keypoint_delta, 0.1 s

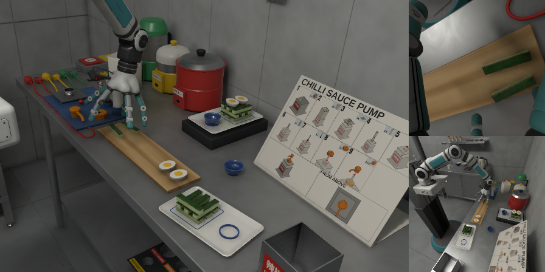R -247 583 1147, -21 95 -23, 65 31 69, 158, tips 0 -90 147, 112 -37 129, 53 73 146, -53 73 146, -111 -36 131. Camera 672, 3 48 87, 100 -5 0

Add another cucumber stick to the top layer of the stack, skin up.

R491514517500501501500500502t500500500i500500500m500499500r500500500l498499498
